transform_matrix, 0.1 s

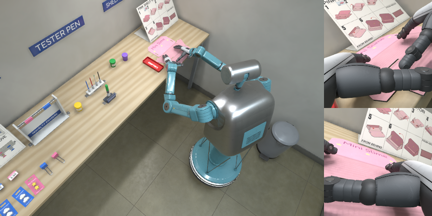R 779 12 809, 24 35 -91, 97 -2 25, 96, tips 100 -12 84, 25 135 106, 4 142 112. L 726 130 810, 23 -35 -91, -97 -1 -24, 96, tips 99 10 86, 25 -135 106, 4 -142 112. Base. Camera -318 849 2143, 45 -29 -84, -47 -88 5
right matrix: -0.067 0.968 0.240 0.779 0.937 -0.022 0.349 0.012 0.344 0.248 -0.906 0.809; gripper: 0.096; thumb: 0.100 -0.012 0.084; index: 0.025 0.135 0.106; middle: 0.004 0.142 0.112
left matrix: -0.077 -0.970 0.230 0.726 -0.937 -0.009 -0.349 0.130 0.341 -0.242 -0.908 0.810; gripper: 0.096; thumb: 0.099 0.010 0.086; index: 0.025 -0.135 0.106; middle: 0.004 -0.142 0.112
base: 0.000 0.000 0.000

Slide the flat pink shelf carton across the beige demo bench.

right matrix: -0.055 0.969 0.241 0.778 0.938 -0.032 0.344 0.012 0.341 0.245 -0.908 0.804; thumb: 0.100 -0.011 0.085; index: 0.025 0.136 0.104
left matrix: -0.086 -0.969 0.232 0.725 -0.936 -0.001 -0.352 0.130 0.342 -0.248 -0.907 0.805; thumb: 0.100 0.011 0.085; index: 0.025 -0.136 0.106; middle: 0.004 -0.142 0.113
